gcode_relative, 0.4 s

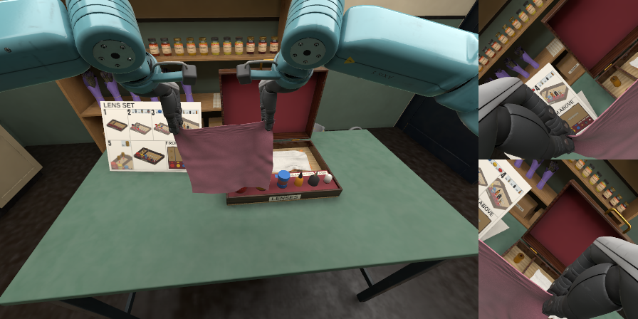R 505 -105 368, 1 0 -100, 100 0 1, 0, tips 13 39 125, 19 51 126, 4 49 124. L 505 107 368, 0 0 -100, -100 0 0, 0, tips 15 -41 125, 23 -47 125, 5 -47 126. Base. Head -5 42. Camera 131 -7 595, 74 -6 -67, -9 -100 0

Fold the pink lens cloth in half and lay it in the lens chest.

M100 (base) 56.3 -106.3 -0.2
